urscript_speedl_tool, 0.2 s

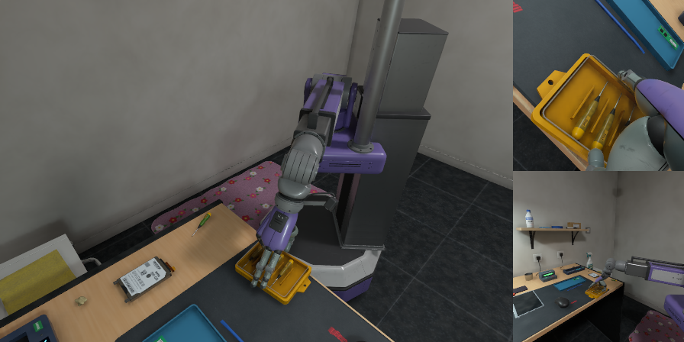R 70 606 493, 14 97 19, -60 24 -77, 93, tips 14 33 109, 27 143 88, 5 150 96, -9 31 79, -18 32 70. Camera 625, 0 58 81, 100 -1 0

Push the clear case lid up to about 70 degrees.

speedl(in_tool([-0.001, -0.016, -0.002, 0.19, 0.01, 0.00]), a=5)
rq_move(32)
set_thumb([0.000, 0.000, 0.000])
set_index([0.000, 0.000, 0.000])
set_middle([0.000, 0.000, 0.000])
set_ring([0.000, 0.000, 0.000])
set_little([0.000, 0.000, 0.000])
